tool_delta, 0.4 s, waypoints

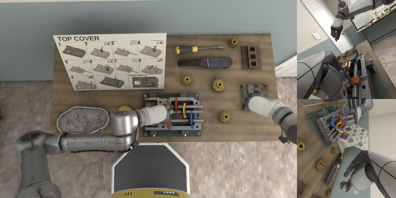R 386 856 187, 16 68 72, -98 2 20, 6, tips 16 35 134, 17 67 136, 7 47 80, -11 44 71. L 66 961 97, 33 94 7, -89 33 -31, 0, tips 22 -47 87, 20 -44 132, 6 -47 80, -11 -43 72. Base. Camera 1051, -1 98 18, 100 1 0

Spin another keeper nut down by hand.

R499501501500498500501t500500500i499500500m500500500r500500500 L481487504500500500500t500499501i498491503m500500501r500500500 B500500500
